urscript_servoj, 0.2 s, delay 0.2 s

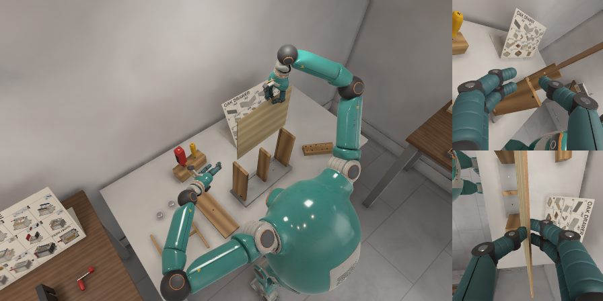R joints 159 63 -98 78 -47 108 -132, 416 -158 553, 12 4 -99, 99 5 12, 0, tips 0 -7 144, 12 6 146, -12 6 146. L joints 147 115 -127 136 -34 23 -90, 406 165 362, 44 -83 -36, -47 -55 69, 30, tips 0 24 145, 12 -23 147, -12 -23 146. Torso joints 452. Base. Camera -181 536 1403, 48 -36 -80, -61 -79 -2
servoj([2.7751, 1.0981, -1.7079, 1.3670, -0.8251, 1.8827, -2.3038]) # right
rq_move(255) # right
set_thumb([0.000, -0.007, 0.144]) # right
set_index([0.012, 0.006, 0.146]) # right
set_middle([-0.012, 0.006, 0.146]) # right
servoj([2.5647, 2.0042, -2.2081, 2.3756, -0.5979, 0.4071, -1.5666]) # left
rq_move(194) # left
set_thumb([0.000, 0.024, 0.145]) # left
set_index([0.012, -0.023, 0.147]) # left
set_middle([-0.012, -0.023, 0.146]) # left
set_torso([0.452])
set_base([0.000, 0.000, 0.0000])

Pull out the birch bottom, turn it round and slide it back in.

servoj([2.7746, 1.0991, -1.7073, 1.3653, -0.8238, 1.8826, -2.3043]) # right
set_thumb([0.000, 0.028, 0.116]) # right
set_index([0.012, -0.029, 0.121]) # right
set_middle([-0.012, -0.027, 0.124]) # right
servoj([2.5575, 1.8489, -2.2473, 2.3122, -0.1529, 0.4259, -2.4378]) # left
rq_move(191) # left
set_thumb([0.000, 0.025, 0.145]) # left
set_index([0.012, -0.024, 0.147]) # left
set_middle([-0.012, -0.024, 0.146]) # left
